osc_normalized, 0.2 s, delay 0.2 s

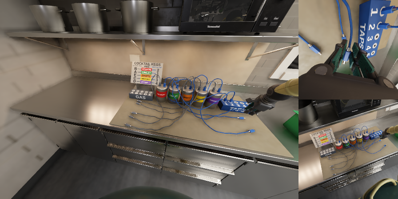R 740 -625 122, 40 -14 -91, 80 -43 41, 18. Base. Camera 136 10 604, 80 10 -60, 13 -99 0

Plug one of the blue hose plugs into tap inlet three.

[0.026, 0.000, 0.031, 0.032, -0.177, -0.157, 0.99, 0.000, 0.000, 0.000]
